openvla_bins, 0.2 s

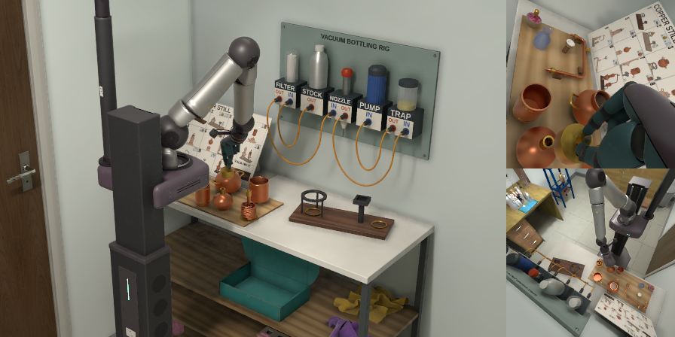R -94 -17 2934, -2 91 42, -38 -40 84, 3, tips 15 33 124, 16 58 125, 6 45 62, -10 42 56, -22 42 51. Base. Camera 1354, 1 -92 -40

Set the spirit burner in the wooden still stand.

164 133 119 129 139 133 0 128 128 128 128 128 128 128 128 128 128 128 128 128 128 128 128 128 128
